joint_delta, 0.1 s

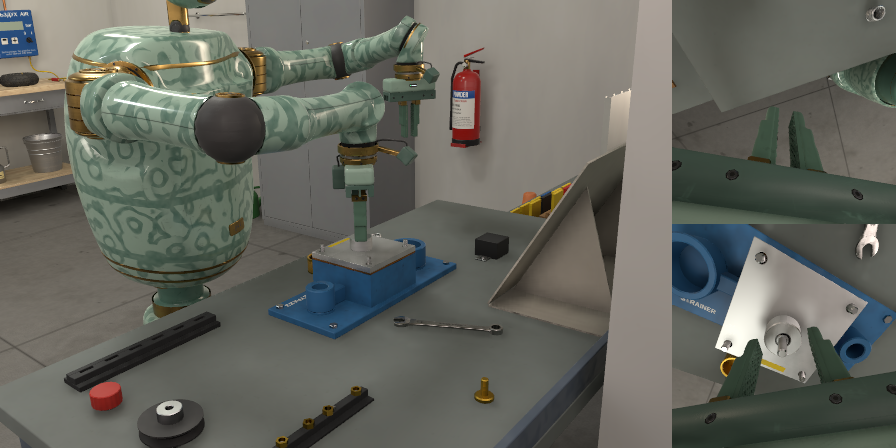R joints 95 26 -93 105 -126 105 26, 441 -75 120, -1 0 -100, 33 -94 0, 49. L joints 93 72 -73 114 140 -128 34, 418 361 212, 0 0 -100, -80 -59 0, 13. Torso joints 330. Base. Camera 799 -1126 491, -34 89 -31, 94 35 -4

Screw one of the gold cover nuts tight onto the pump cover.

R544522508508534523440481 L501499500500501499501500 B500500500
